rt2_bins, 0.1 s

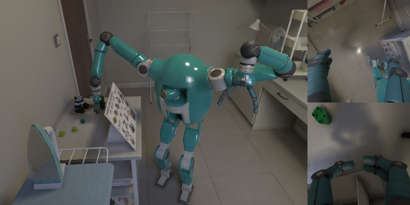R 240 -527 805, 1 1 -100, -97 -24 -1, 17, tips 0 -18 129, 12 17 130, -12 16 131. L 358 379 1152, 22 0 -97, 0 -100 0, 126, tips 0 75 145, 12 -74 147, -12 -74 147. Base. Camera 1222 419 1618, -77 -40 -49, -45 89 -1

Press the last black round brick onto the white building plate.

0 128 128 128 128 128 128 220 128 128 128 128 128 128 128 128 128 128 128 128 128 128 128 0 128 128 128 128 128 128 128 128 128 119 122 128
